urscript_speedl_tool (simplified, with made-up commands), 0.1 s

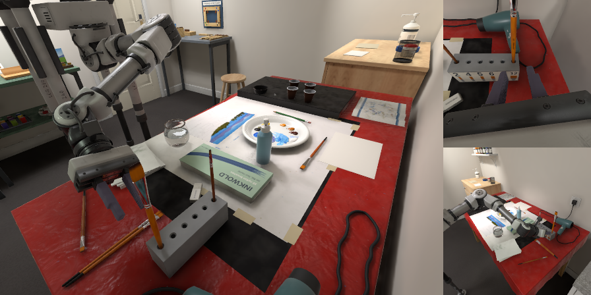R -183 305 263, 59 50 -63, -60 -25 -76, 34. Base. Camera 417, -2 56 83, 100 4 0

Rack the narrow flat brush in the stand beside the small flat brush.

speedl(in_tool([0.034, 0.018, -0.045, -0.49, -0.56, -1.26]), a=5)
rq_move(147)
set_base([0.000, 0.000, 0.00])
